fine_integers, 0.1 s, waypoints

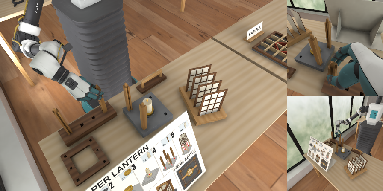R 513 -317 187, 4 57 -82, 100 -7 0, 32, tips 15 23 124, 23 70 125, 7 70 126, -10 40 66, -22 39 60. Base. Camera 1049 -518 833, -47 39 -79, 67 74 -3
51260,-31749,18715,-19445,-18150,-6069,3165,1475,2313,12435,2333,6976,12511,651,6979,12554,-987,3999,6607,-2151,3874,5967,0,0,0

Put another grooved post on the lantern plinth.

51267,-31665,18840,-19512,-18097,-6224,2619,1475,2813,12435,2333,6576,12511,651,6379,12554,-993,4016,6530,-2071,3861,5924,-29,31,-13
